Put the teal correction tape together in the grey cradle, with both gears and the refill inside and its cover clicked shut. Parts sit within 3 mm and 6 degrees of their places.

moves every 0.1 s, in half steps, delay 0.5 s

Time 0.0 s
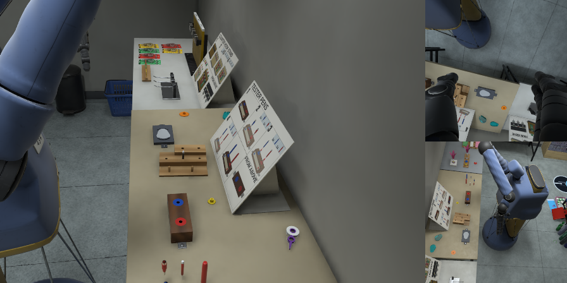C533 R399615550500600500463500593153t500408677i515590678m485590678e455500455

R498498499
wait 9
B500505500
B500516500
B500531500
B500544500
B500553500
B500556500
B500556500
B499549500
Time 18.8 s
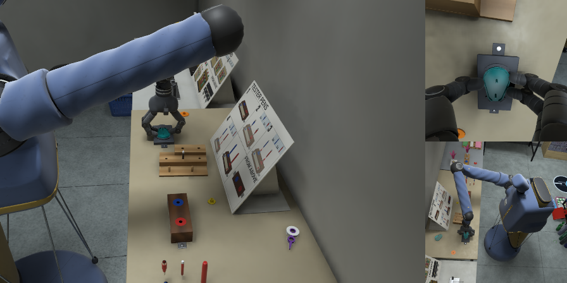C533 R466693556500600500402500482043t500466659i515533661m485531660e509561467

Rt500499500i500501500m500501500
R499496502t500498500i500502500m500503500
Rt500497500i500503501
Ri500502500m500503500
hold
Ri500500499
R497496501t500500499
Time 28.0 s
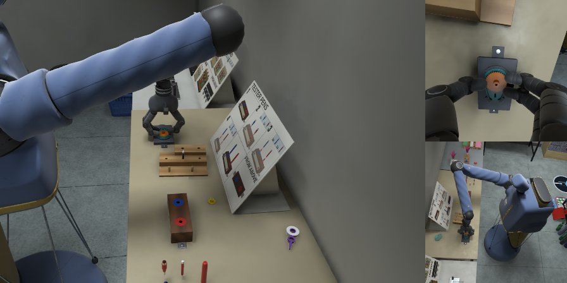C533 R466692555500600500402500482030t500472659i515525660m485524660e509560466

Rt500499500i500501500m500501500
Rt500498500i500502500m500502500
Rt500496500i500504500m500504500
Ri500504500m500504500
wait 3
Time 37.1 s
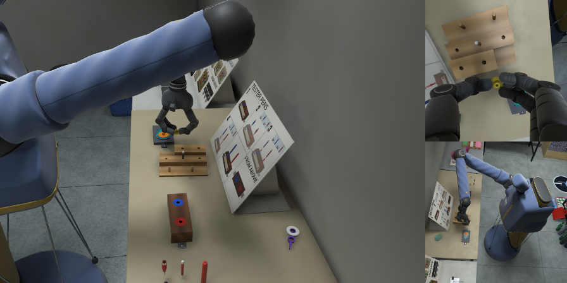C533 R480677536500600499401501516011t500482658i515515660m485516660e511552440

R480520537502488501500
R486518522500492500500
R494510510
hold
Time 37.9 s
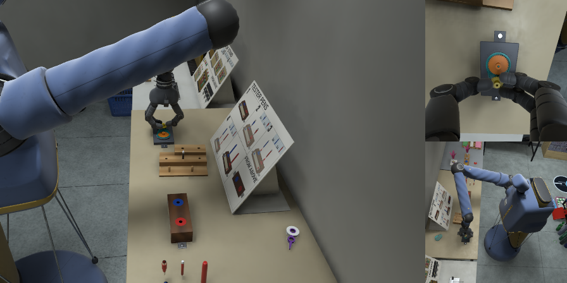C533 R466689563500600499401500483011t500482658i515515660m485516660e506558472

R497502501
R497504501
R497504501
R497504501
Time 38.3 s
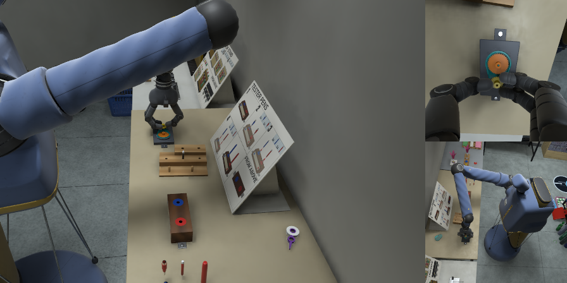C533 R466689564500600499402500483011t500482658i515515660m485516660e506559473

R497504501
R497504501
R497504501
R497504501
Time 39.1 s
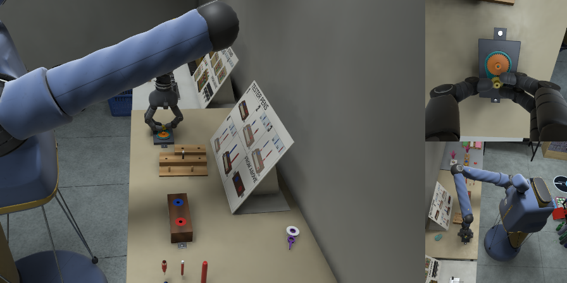C533 R465691563500600499402500483011t500482658i515515660m485516660e506560473

hold
Rt500502499i500498499m500498499
Rt500501500i500499500m500499500
R497496501t500498500i500502500m500502500
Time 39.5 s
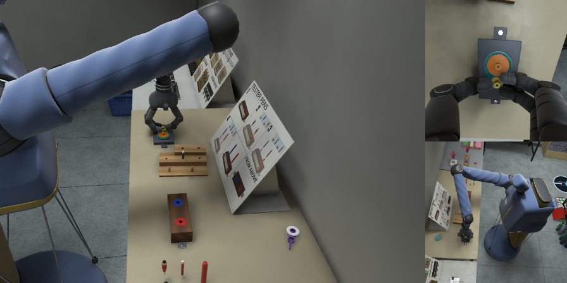C533 R465692564500600499402500483011t500482658i515515660m485516660e506561474

Rt500497500i500503500m500503500
Rt500495500i500506500m500505500
Rt500496500i500506500m500505500
Rt500497500
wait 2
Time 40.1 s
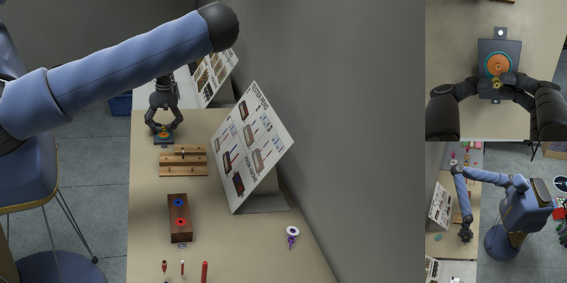C533 R465692563500600500402500483011t500482658i515515660m485516660e506561474

hold
hold
hold
hold
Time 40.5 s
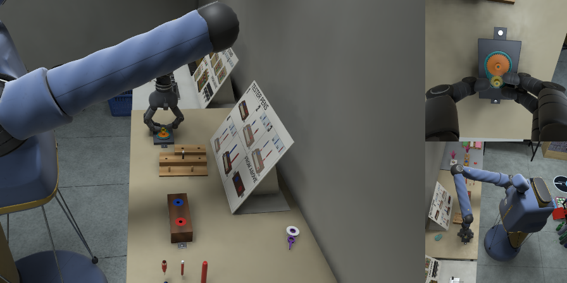C533 R465692563500600500402500483022t500477658i515521660m485521660e506561473

hold
R497486501502500501500
R498474499
R502456492e499474476
R506446483501502503500t500497500i500503500m500503500e500466462
R513440468502506504500t500488500i500512500m500512500
R520446451501508503500t500485507i500520512m500520512
R532454433500512504500t500480517i500518516m500518516
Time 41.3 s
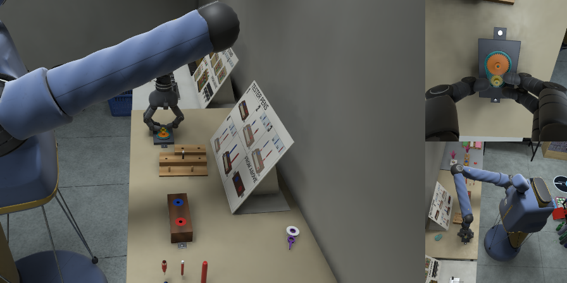C533 R465690563500600500401500483023t500477658i515522660m485522660e507560473

R537460420500514504500t500484517
R542468408500514504500t500490510i500506507m500506507e514492382
R542476404501514503500i500504503m500504503e509492379
R541482406501514503500m500503502e508500380
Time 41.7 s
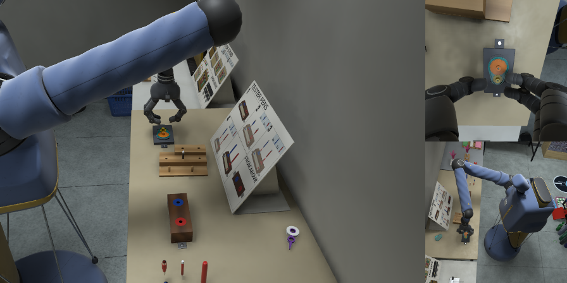C533 R468679558498600502401498486037t500470659i515529661m485529661e507554464

R542486404500514504500e505508381
R543492402500514504500e500514381
R542494401501514503500e494516379
R541494403501514503500e489516381
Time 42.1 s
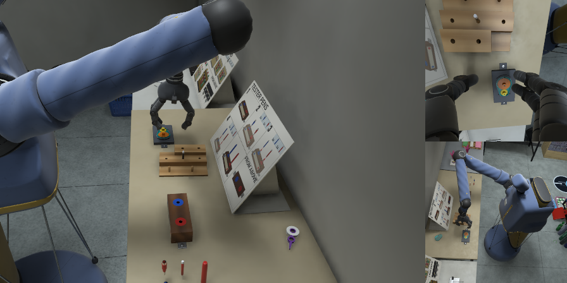C533 R477672540495600503400495495073t500451677i515546677m485546677e510550442

R541496403501514503500e484520385
R542498404501516503500e479522384
R542500404501516503500e475524388
R543500402501514503500e470528388
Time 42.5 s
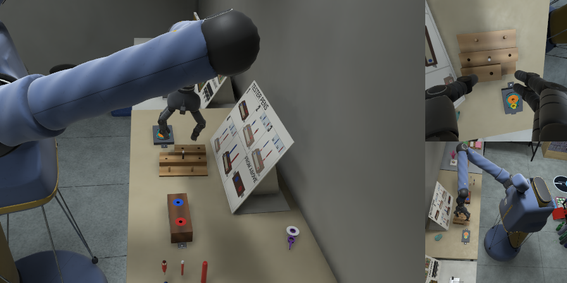C533 R487670519493600505400493506075t500451677i515547678m485548678e511551416

R542498404501514503500e467530393
R543498402501514503500e462530397
R544500405499514502500e461528403
R546500406500512500500e459534407
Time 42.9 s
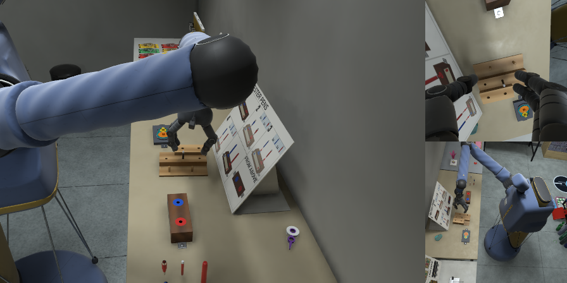C533 R496670498491599508402490517075t500451677i515547678m485548678e508555389

R547500407502510501500e457534413
R553502406501508503500e458530423
R557506411501506503500e465530439
R565508418500500500500e473528453
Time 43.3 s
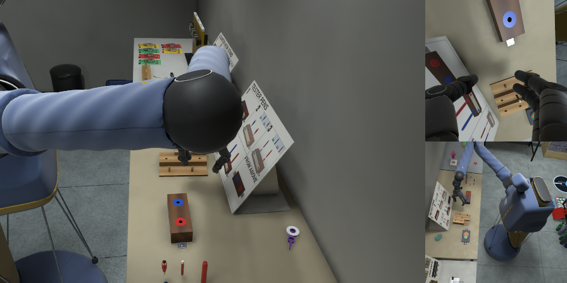C533 R507670477490599510405487527075t500451677i515547678m485548678e501561365

R572508424500494500500e480520467
R578512430500488500500
R584514439502484501500
R589516451502482501500
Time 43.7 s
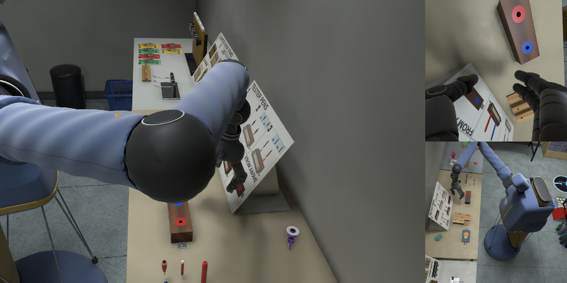C533 R518671457488598513407484533075t500451677i515547678m485548678e491567347

R591514467500484500500e527494536
R589512489500492500500
R584512505500502500500
R573512514500508500500
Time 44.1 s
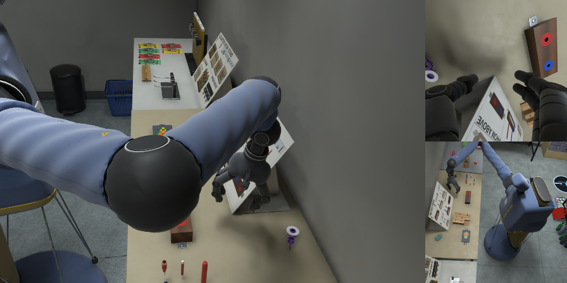C533 R534673441486598514405482527075t500451677i515547678m485548678e487572338

R557510518500510500500
R538510519499508497500
R522512514499506497500
R509506508
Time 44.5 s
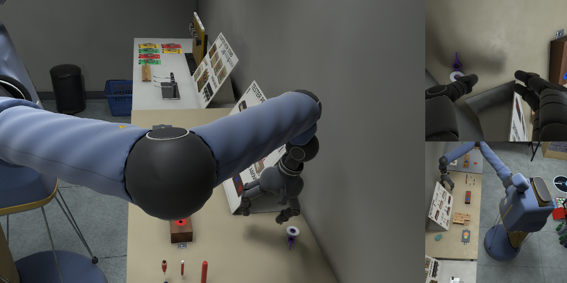C533 R553677435482597515404479519075t500451677i515547678m485548678e491572344

hold
hold
hold
hold
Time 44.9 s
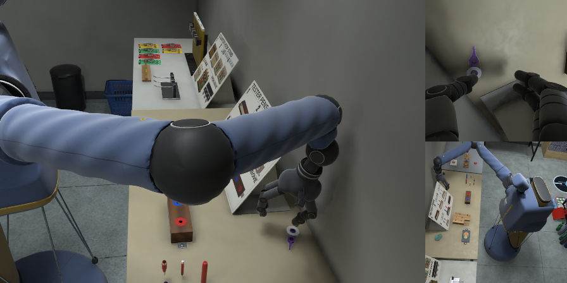C533 R564680438482597516406479525075t500451677i515547678m485548678e498573353

hold
R495510504e504502505
R493522507
R493526507
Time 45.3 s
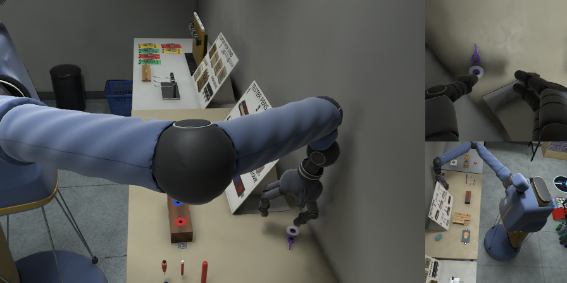C533 R565681439483597516406479526075t500451677i515547678m485548678e498574354

R495522504
R497514501
R497508501
R497506501
R497508501
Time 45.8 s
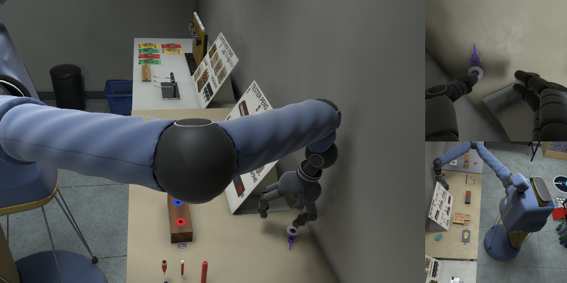C533 R565684439483597516406479526075t500451677i515547678m485548678e499574354

R491506499
R485506498
R475506492t500499501
R465506488501502503500t500499501
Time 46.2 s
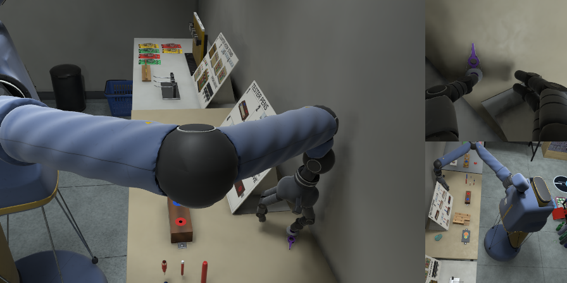C533 R565688439483597516406479526074t500451676i515547678m485548678e499576354

R457506486
R454506483
R457506486t500501500e484506476
R461506488
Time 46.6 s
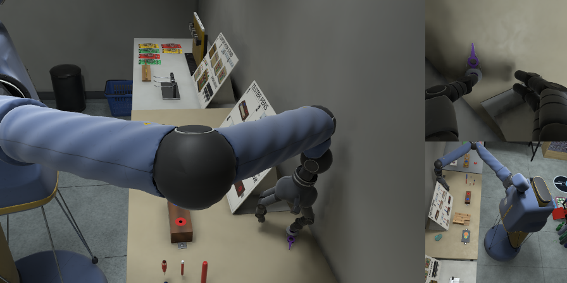C533 R564688439485598516405481526075t500450676i515547678m485548678e499576353

R469506490t500502500
R478504494
R488502497
R492496498
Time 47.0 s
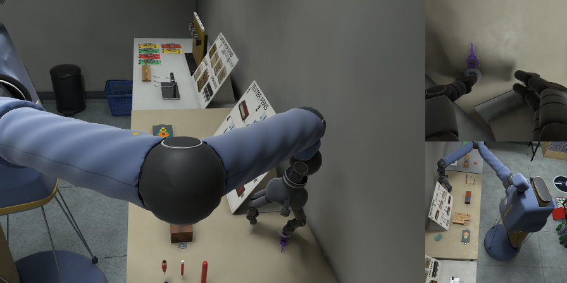C533 R557688437486598516405482526076t500449677i515547678m485548678e495578346

R494488499t500502501
R496482500
R496484502
Rt500499499
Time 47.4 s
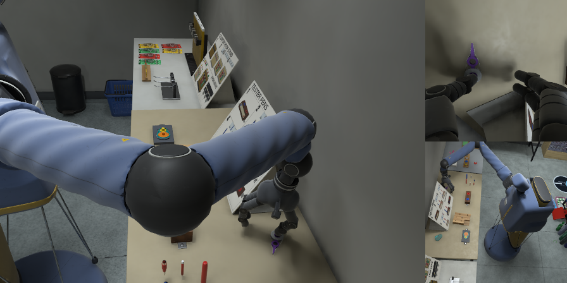C533 R551688434486598516405482526076t500449676i515547678m485548678e492578342

R499496502
hold
hold
hold
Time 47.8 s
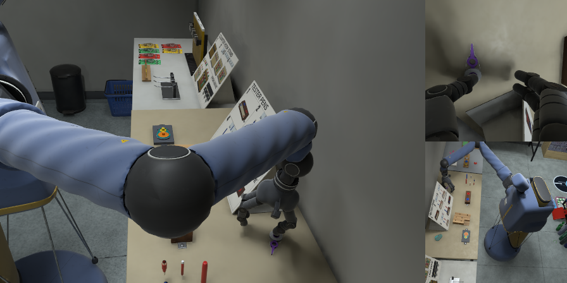C533 R551686434484597516406480526074t500451677i515547678m485548678e491578342

R503496499498500499500t500507492i500492489m500492489
R514498497495500497500t500511487i500488484m500488484
R522498495491502492500t500513484i500488484m500488484
R526500495487502487500t500511489i500491491m500491491
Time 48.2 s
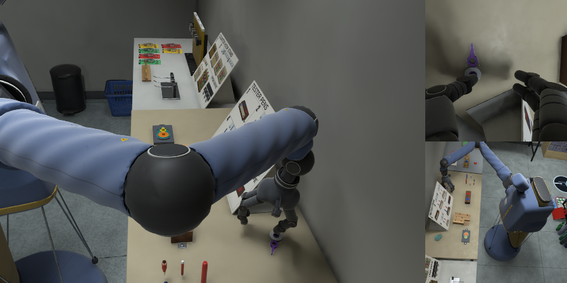C533 R551686434483597516406480526075t500450676i515547678m485548678e491577342

R529498494484502483500i500497497m500496497
R529498494484502483500i500498500m500497500
R525498494488500485500t500497507i500498500m500498500
R519500495488500488500t500492507i500499500m500499500e508488517
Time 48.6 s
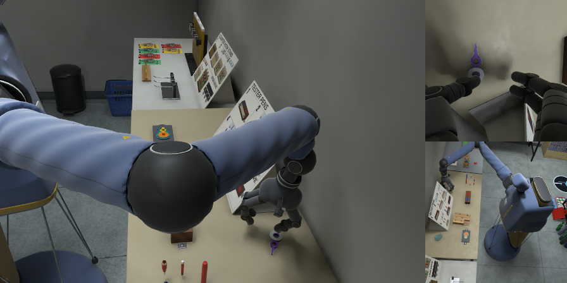C533 R553686433485598514406482527055t500460667i515537665m485537666e492577343

R511506497t500498500
R504508500i500499499m500498499
R500506500t500503495i500499500m500500499
Rt500500498m500499500
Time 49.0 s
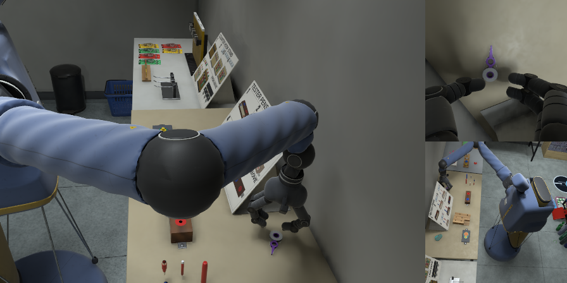C533 R560686432496600504405495530040t500468658i515531660m485531660e494574347

Rt500501499i500498500m500498500
Rt500503499i500501500m500501500
Ri500501500m500501500
Rt500502500
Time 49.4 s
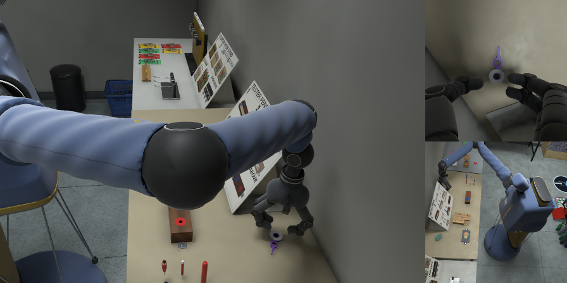C533 R563688431499600500405499530042t500465660i515530660m485529660e496573350

R499500502
R499506502
R499512502
R497514501
R497516501499502497500
